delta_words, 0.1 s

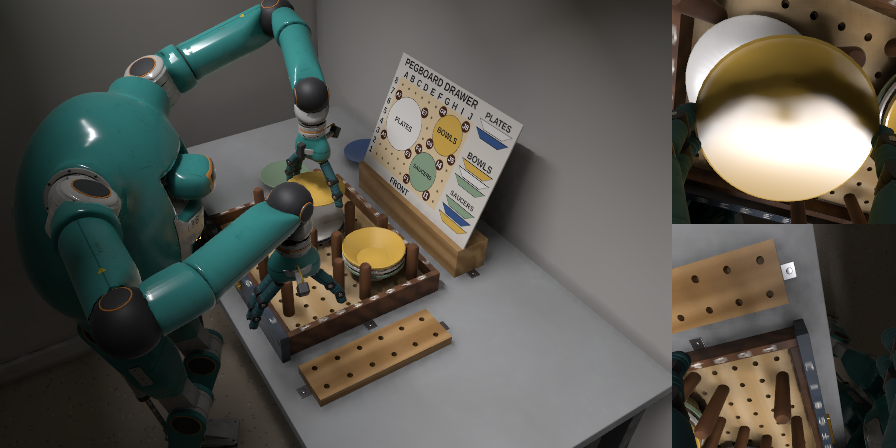R -83 810 775, -1 100 1, -95 -1 -31, 126, tips 0 -83 141, 12 82 142, -12 82 142. L -62 813 1157, -1 100 2, 71 2 -70, 126, tips 0 77 144, 12 -73 146, -12 -72 145. Base. Camera 974, -1 62 78, 100 2 0

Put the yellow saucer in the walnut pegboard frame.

R right 0 tipaway 0t500500500i500500500m500501500 L left 5 up 1 near 53 tipaway 0 close 8t500492504i500503501m500508503 B500500500
